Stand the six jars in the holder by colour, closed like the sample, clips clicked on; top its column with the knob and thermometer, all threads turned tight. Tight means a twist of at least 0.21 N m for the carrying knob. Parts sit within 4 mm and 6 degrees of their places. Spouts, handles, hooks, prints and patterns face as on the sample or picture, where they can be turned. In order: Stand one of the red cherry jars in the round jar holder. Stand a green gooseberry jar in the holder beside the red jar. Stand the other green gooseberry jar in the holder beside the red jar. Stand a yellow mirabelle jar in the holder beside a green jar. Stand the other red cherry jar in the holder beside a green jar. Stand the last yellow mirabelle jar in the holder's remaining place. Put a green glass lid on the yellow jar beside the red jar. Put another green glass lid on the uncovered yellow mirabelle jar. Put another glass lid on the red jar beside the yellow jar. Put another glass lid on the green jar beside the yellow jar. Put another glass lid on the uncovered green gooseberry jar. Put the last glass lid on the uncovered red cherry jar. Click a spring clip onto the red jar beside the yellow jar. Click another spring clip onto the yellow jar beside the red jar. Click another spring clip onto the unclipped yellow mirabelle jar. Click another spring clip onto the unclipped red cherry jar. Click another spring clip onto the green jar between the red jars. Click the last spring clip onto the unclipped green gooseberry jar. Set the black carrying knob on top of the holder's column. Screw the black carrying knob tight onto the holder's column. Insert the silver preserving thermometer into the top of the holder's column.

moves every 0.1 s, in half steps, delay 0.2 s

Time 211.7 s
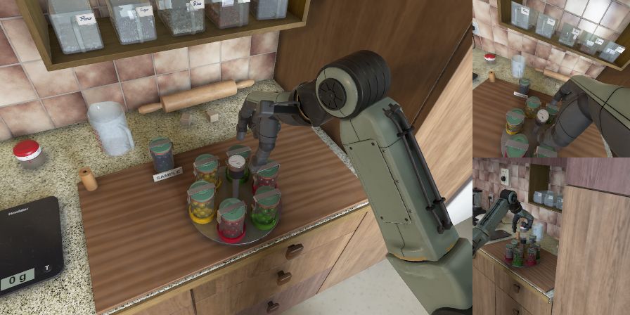C547 R510606356473596493473499596045t520512649i520600650m508552588r487548578e580602276

R503498498m500501501
hold
hold
hold
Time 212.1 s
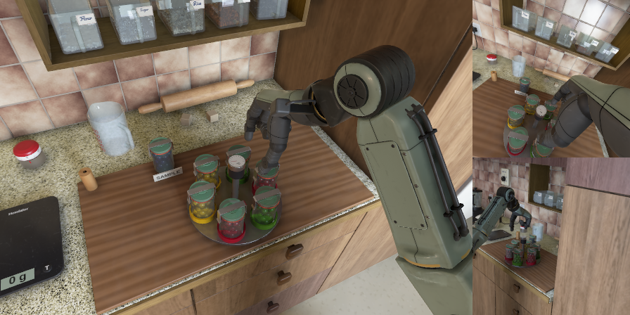C547 R512604353473596493473499596046t520511649i520601650m508552589r487548579e581602274

hold
hold
hold
hold
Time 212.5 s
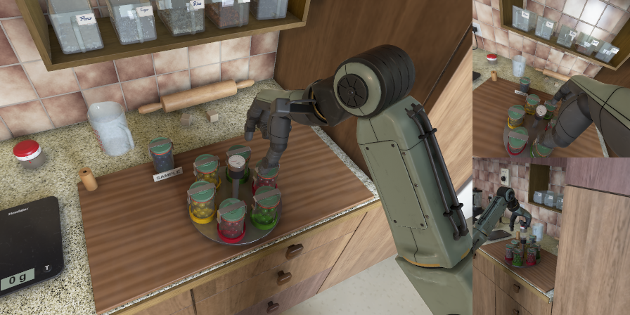C547 R513603353473596493473499596047t520511649i520601650m508553590r487548579e581602274

hold
hold
hold
hold
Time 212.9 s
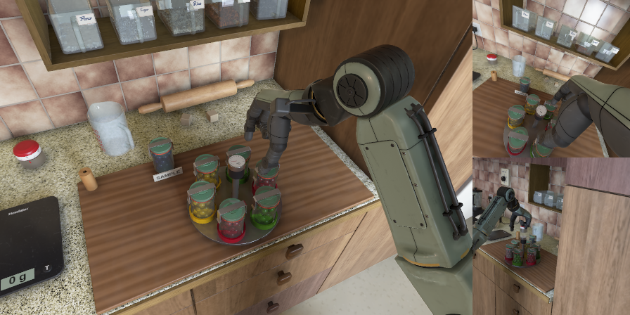C547 R512604353473596493472499596047t520511649i520601650m508553590r487548579e581602274

hold
hold
hold
hold
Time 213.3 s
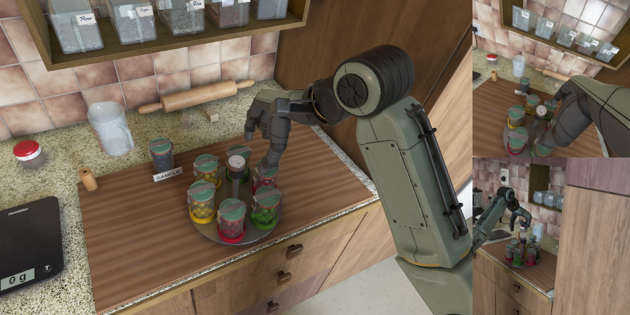C547 R512604353473596493472499596047t520511649i520601650m508553590r487548579e581602274

done
